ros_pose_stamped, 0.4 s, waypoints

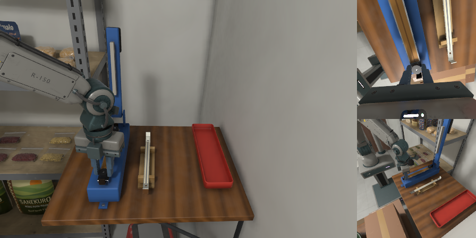R 513 203 90, 0 0 -100, 98 -20 0, 26. Base. Camera 636 -307 575, 12 84 -53, 99 -10 7
pose: {position: {x: 0.5128, y: 0.2035, z: 0.0899}, orientation: {x: 0.775, y: 0.632, z: -0.002, w: 0.000}}
gripper: {position: 0.0257}
base: {forward: 0.0000, left: 0.0000, turn_left: 0.000}

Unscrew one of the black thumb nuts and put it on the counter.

pose: {position: {x: 0.5122, y: 0.2032, z: 0.0898}, orientation: {x: 0.439, y: 0.898, z: -0.002, w: -0.001}}
gripper: {position: 0.0179}
base: {forward: -0.0002, left: 0.0000, turn_left: 0.000}
